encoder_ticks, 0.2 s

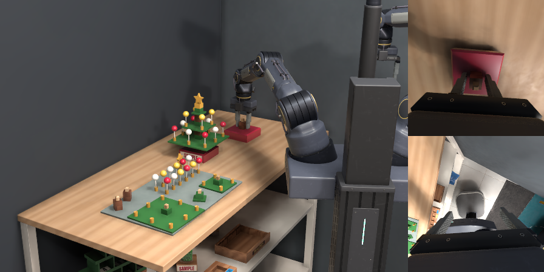R joints -24 9 5 103 -18 79 35, 359 -119 360, 0 0 -100, 0 -100 0, 110. L joints 11 72 -26 37 5 67 -51, 646 393 55, -1 0 -100, -51 -86 0, 42. Torso joints 572. Base. Camera -1916 367 962, 93 7 -35, 8 -100 0
1770,2146,2110,3225,1838,2946,2449,110,2171,2863,1757,2468,2109,2810,1472,42,572,0,0,2048

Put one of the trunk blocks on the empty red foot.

1769,2145,2110,3226,1838,2946,2449,110,2170,2862,1757,2469,2110,2809,1472,47,572,0,0,2048
